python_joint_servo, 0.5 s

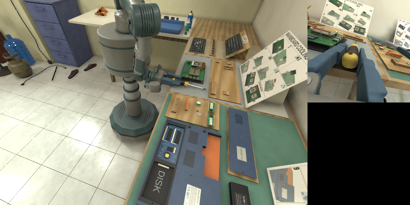R joints 62 86 126 123 105 -25, 391 -255 838, 99 -14 -5, -14 -99 -2, 32. Torso joints 274. Base. Camera 352 -940 1360, -11 69 -72, 99 17 2
arm.servo_j([1.088, 1.494, 2.193, 2.145, 1.836, -0.438])
arm.gripper.move(0.032)
torso.move(0.274)
base.move(0.000, 0.000, 0.000)

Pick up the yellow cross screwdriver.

arm.servo_j([1.138, 1.426, 2.285, 2.093, 1.811, -0.489])
arm.gripper.move(0.022)
